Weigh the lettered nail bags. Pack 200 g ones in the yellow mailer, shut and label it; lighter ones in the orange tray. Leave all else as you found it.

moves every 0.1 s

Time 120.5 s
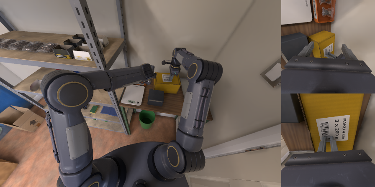C550 R565634401500600502508498600013e561556323 L520609384521567571519426565091e455543290 E489550

R498498499
R498493500
R500491513
R502492531
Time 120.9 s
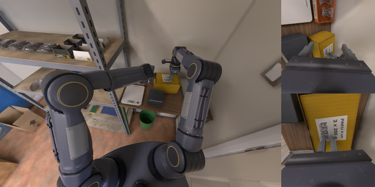C550 R565632403500600502508498600013e561557325 L520609384521567571519426565091e455543290 E489550

R502500534
R501508519
R500509503
R499504498
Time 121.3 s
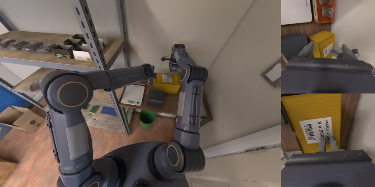C550 R565633412500600502508498600013e560567332 L520609384521567571519426565091e455543290 E489550

hold
hold
hold
R499497498
R499491498
